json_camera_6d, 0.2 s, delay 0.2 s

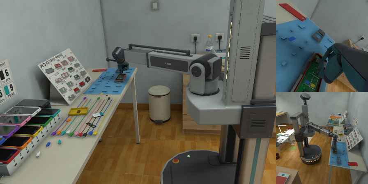R -123 -138 1810, 7 91 41, 18 -41 89, 0, tips 18 35 104, 18 61 104, 7 33 72, -8 29 67, -17 31 59. Base. Camera 1405, -7 -91 -40
{"arm": {"position": [-0.123, -0.138, 1.810], "rotation": [-0.981, -0.012, 0.195, 0.182, -0.414, 0.892], "gripper": 0.000, "thumb": [0.018, 0.035, 0.104], "index": [0.018, 0.061, 0.104], "middle": [0.007, 0.033, 0.072], "ring": [-0.008, 0.029, 0.067], "little": [-0.017, 0.031, 0.059]}, "base": [0.000, 0.000, 0.000]}

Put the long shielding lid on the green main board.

{"arm": {"position": [-0.123, -0.131, 1.814], "rotation": [-0.988, 0.017, 0.151, 0.131, -0.413, 0.901], "gripper": 0.000, "thumb": [0.018, 0.037, 0.102], "index": [0.019, 0.057, 0.102], "middle": [0.007, 0.032, 0.073], "ring": [-0.008, 0.029, 0.065], "little": [-0.016, 0.031, 0.060]}, "base": [0.000, 0.000, 0.000]}
